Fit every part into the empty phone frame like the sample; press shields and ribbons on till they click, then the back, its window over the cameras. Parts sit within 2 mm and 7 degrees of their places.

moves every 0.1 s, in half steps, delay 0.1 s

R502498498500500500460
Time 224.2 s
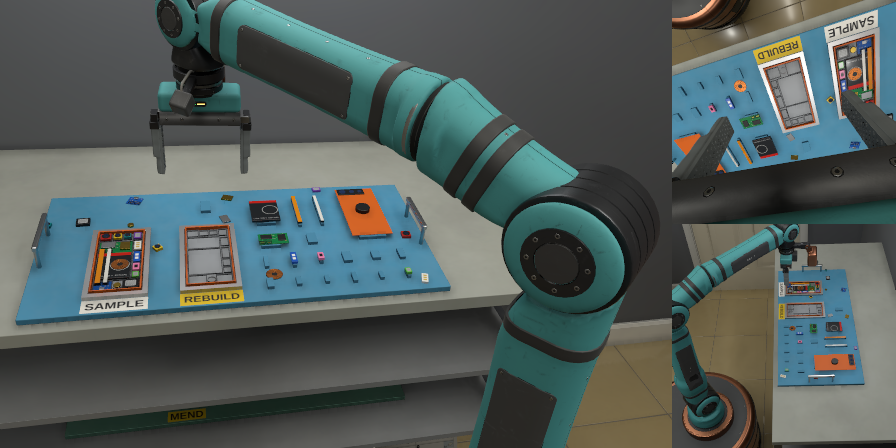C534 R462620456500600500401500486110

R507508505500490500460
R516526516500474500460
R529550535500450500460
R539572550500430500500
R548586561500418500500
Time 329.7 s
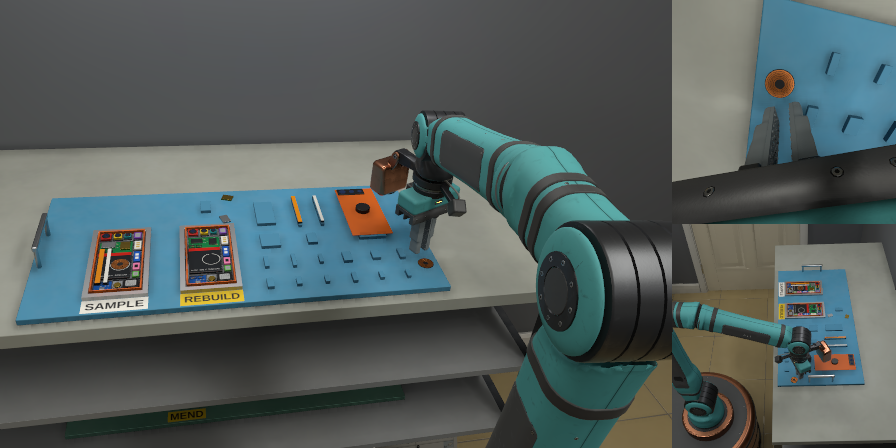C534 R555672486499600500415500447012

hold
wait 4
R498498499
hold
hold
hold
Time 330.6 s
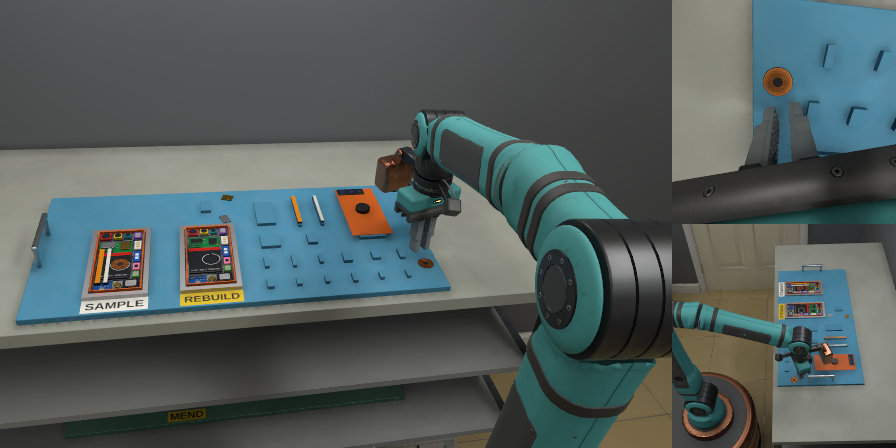C534 R555672486500600500413500450012

R502512497500502500500
R502524497
R502528497500504500500
R501520498
R505510491
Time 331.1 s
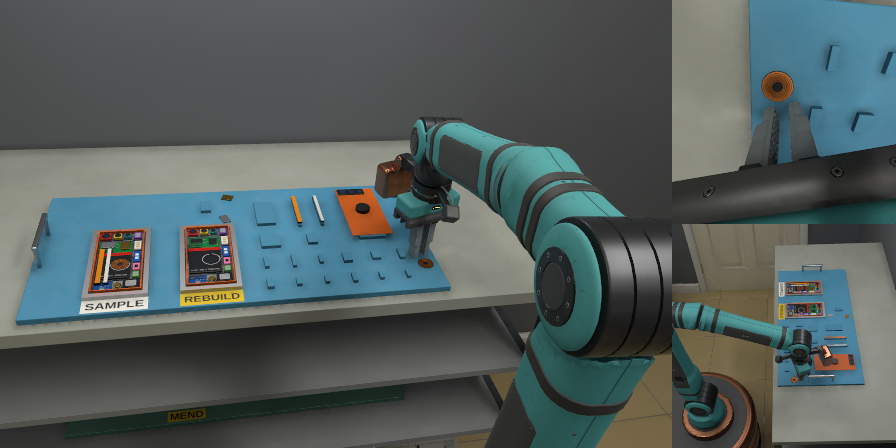C534 R555676486500600500412500452012

R509502484
R516502470
R521502457
R525502450
R529502447
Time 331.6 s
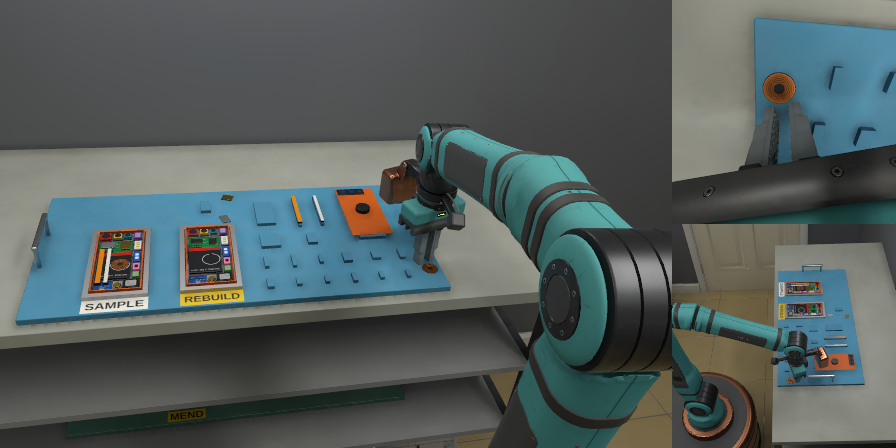C534 R558676481500600500413500452012

R530502446
R527502451
R520502459
R515502474
R508498486
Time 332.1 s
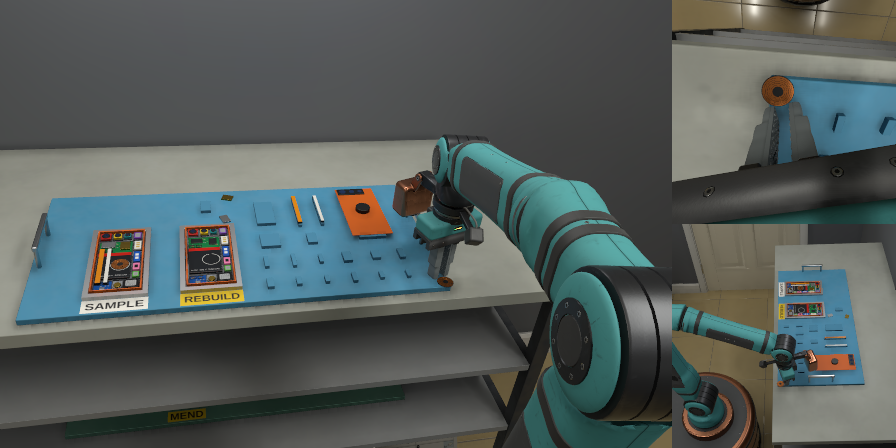C534 R563676471500600500412500452012

R502494496
R500486500
R500478500500496500525
R504480493500486500500
R508486486500470500500
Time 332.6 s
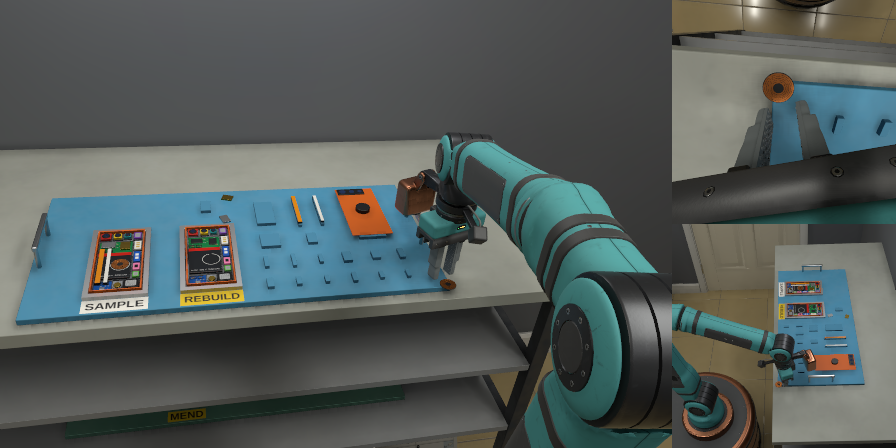C534 R564674471500600500414500450037

R514494476500450500500
R518498471500438500500
R517498471500438500500
R515498475500448500500
R509498484500468500500
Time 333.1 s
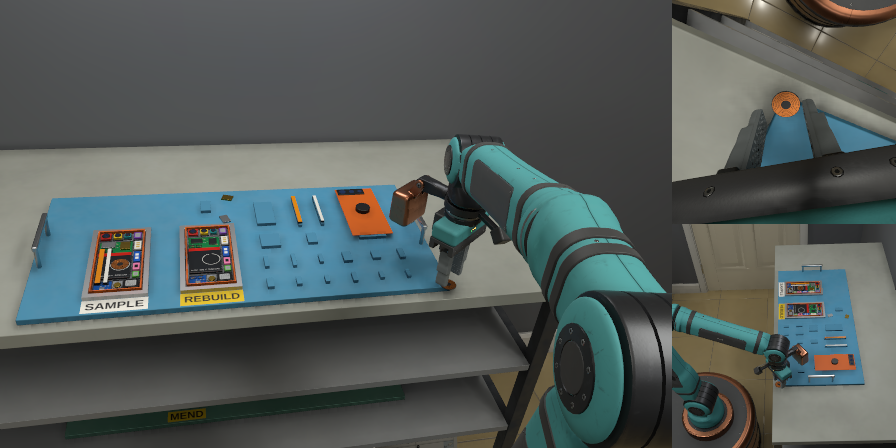C534 R567673466500600500440500420037

hold
hold
hold
R502506499
R501514497
R501518497
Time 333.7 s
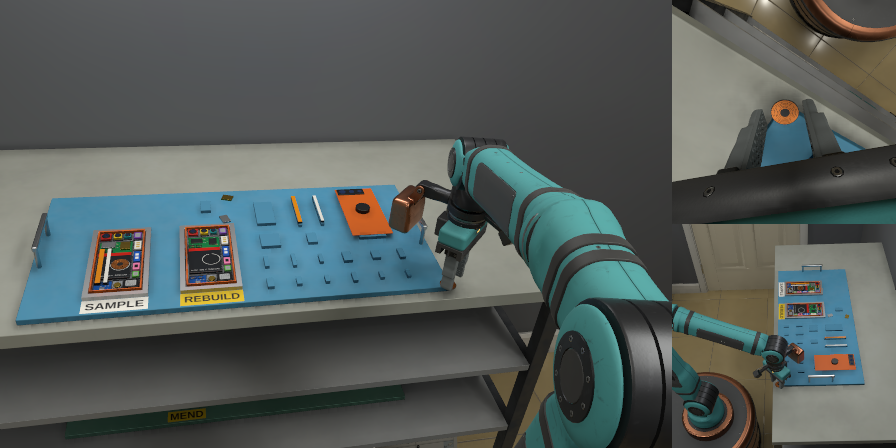C534 R568674465500600500445500417037

R501516497
hold
hold
hold
R499498498502500499490
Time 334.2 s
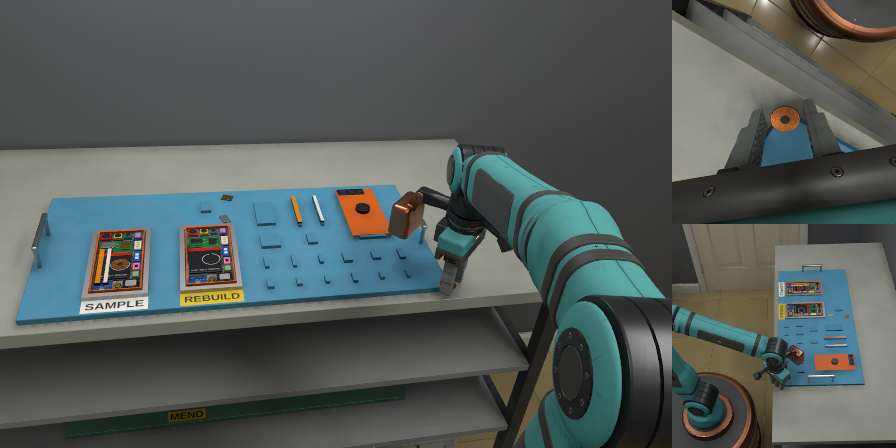C534 R568676465500600500445499417037

hold
hold
hold
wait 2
R502480499
R496464498
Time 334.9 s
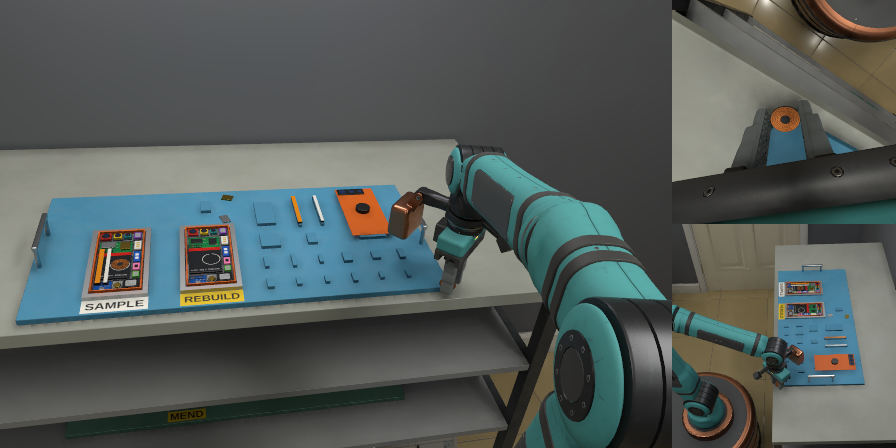C534 R568676465500600500445500417029

R473456499
R441464501
R401474506
R370480507
R353486506
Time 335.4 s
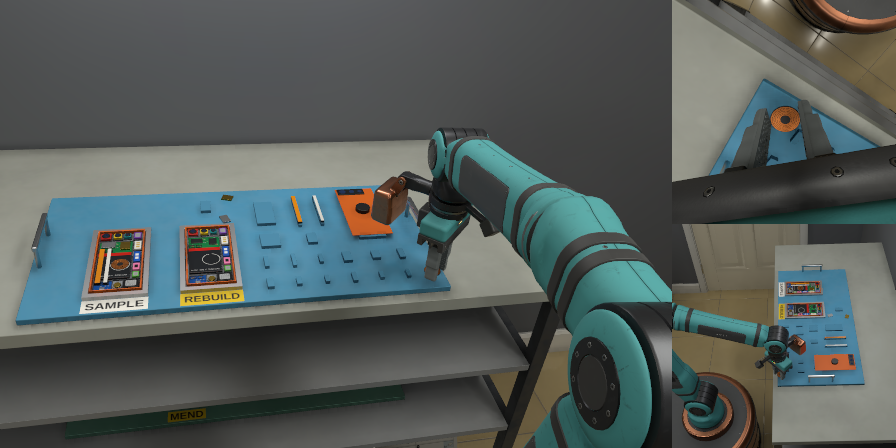C534 R554669466501600500445501417029

R346488506
R346492506499498503500
R344494507
R344494507
R345496508
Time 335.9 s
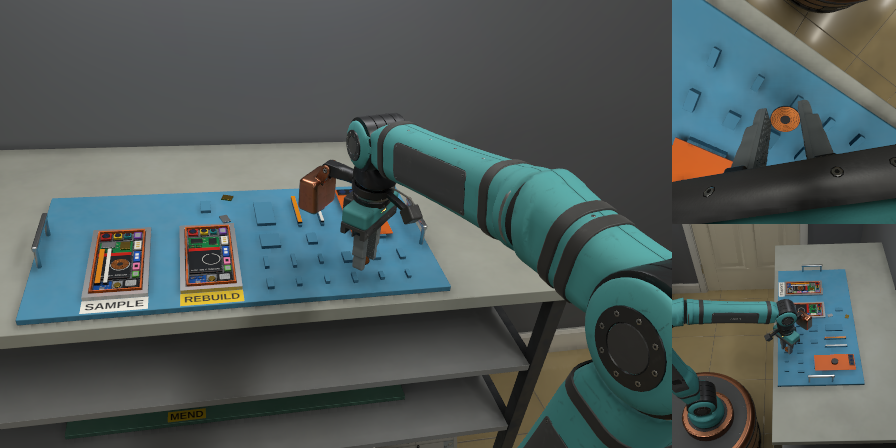C534 R521667468501600500445501416029

R345498508
R345500508
R344502506
R345504508
R345506508
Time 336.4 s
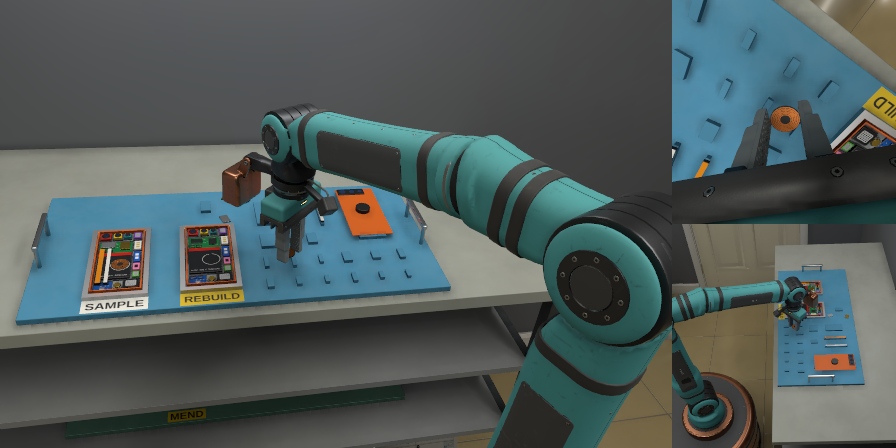C534 R489667469501600500446500416029

R348510508
R367514505
R395518504
R437516503
R472510501
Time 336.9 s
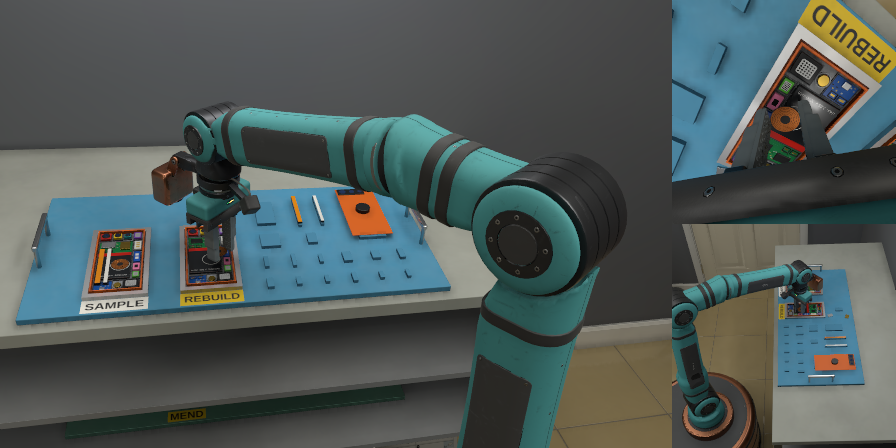C534 R462671471500600500446500416029

hold
R502500499
hold
hold
hold
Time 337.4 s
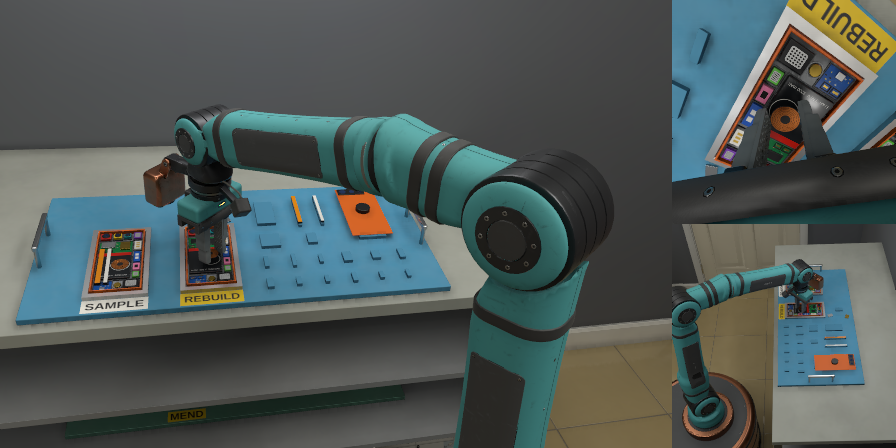C534 R461671471500600500446500416029

hold
R504498499
hold
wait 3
R503502498
R503508498
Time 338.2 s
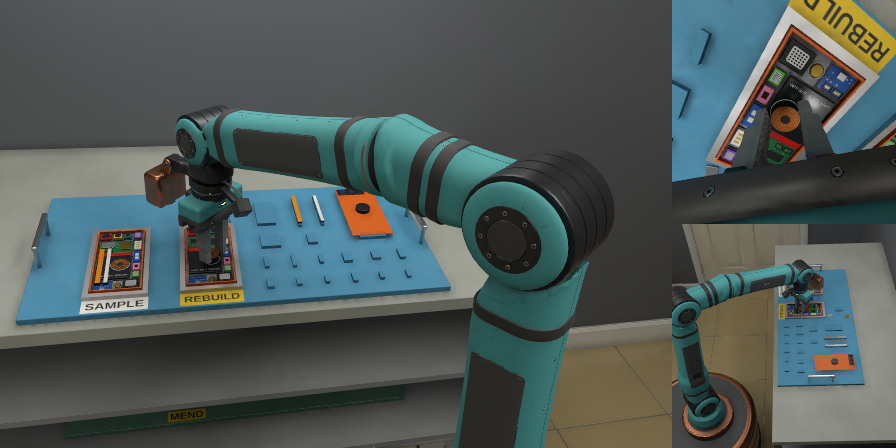C534 R462672471500600500446500416029

R503510498
R502508499
R502504499
hold
hold
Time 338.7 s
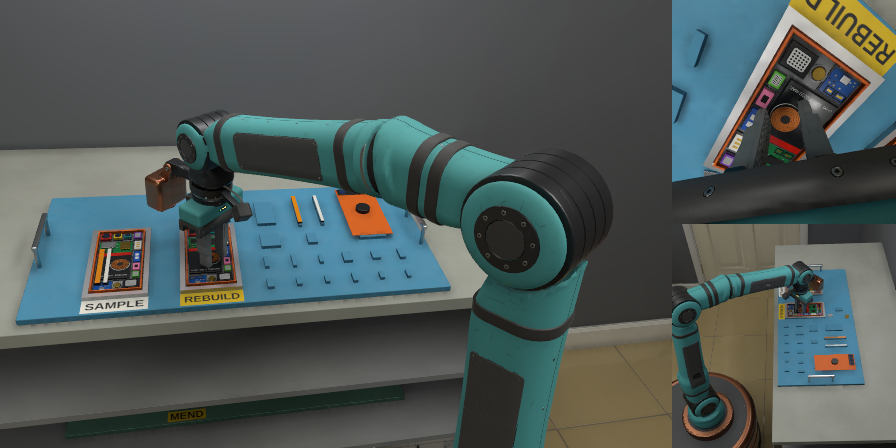C534 R462674471500600500446500416029

hold
R502498499500500500503
hold
hold
hold
hold
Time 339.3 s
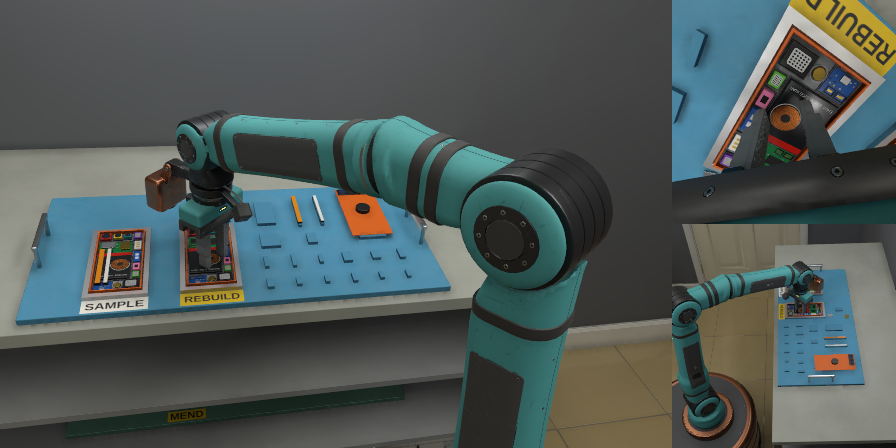C534 R462674471500600500445500416032

hold
R502484499
R502472503
R501462528500494500500
R500464559500486500493
R498474601500476500500
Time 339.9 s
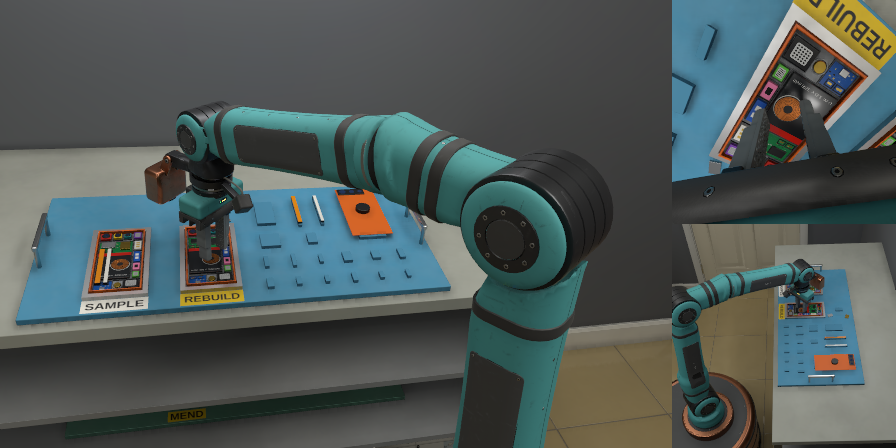C534 R462669475500600500448500415025

R498484632500470500500
R497492651500466500500
R498498657500464500500
R497504658502464499500
R498510654503464501500
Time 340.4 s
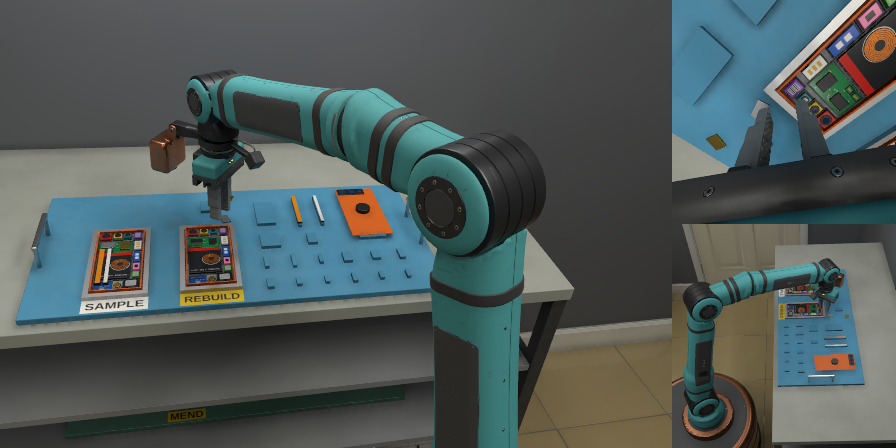C534 R460668506500600499470499405025

R500520634503470501500
R500524605502476500500
R500518561502486500500
R501508528
hold
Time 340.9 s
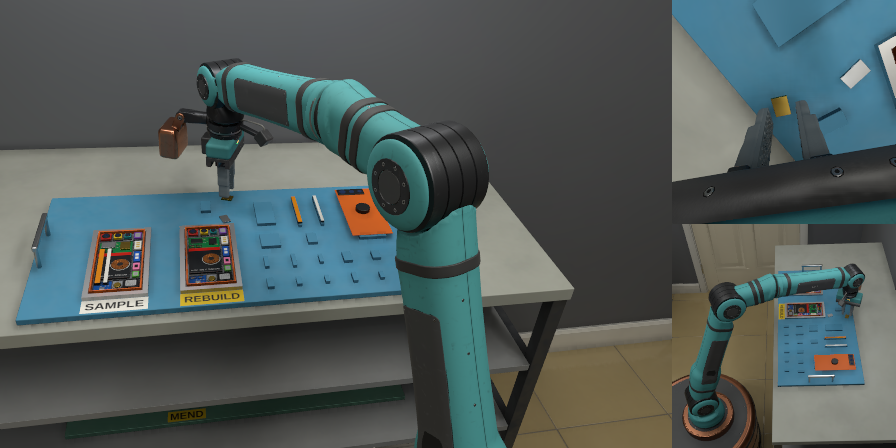C534 R460672527500600500486500401025

hold
R502498498500500500500
hold
R502508498500498500500
R502518498
R502522498
R502516498
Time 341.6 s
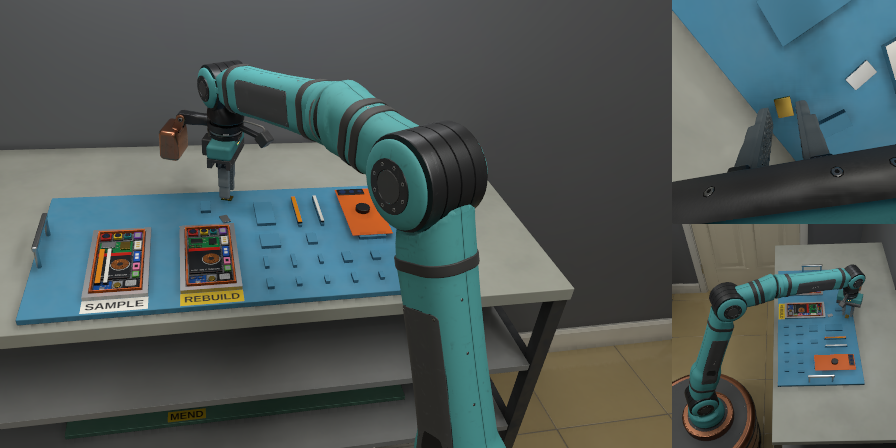C534 R460674527500600500487500401025

hold
hold
R502498500
R502498500500500500490
hold
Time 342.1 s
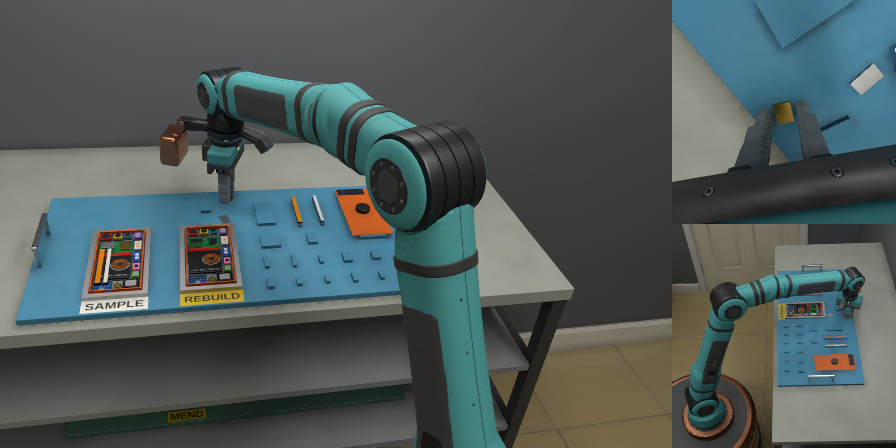C534 R460676527500600500487500401023

hold
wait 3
R502478498
R501460496500502502500
R502452482500514502500
R501460462502530500500
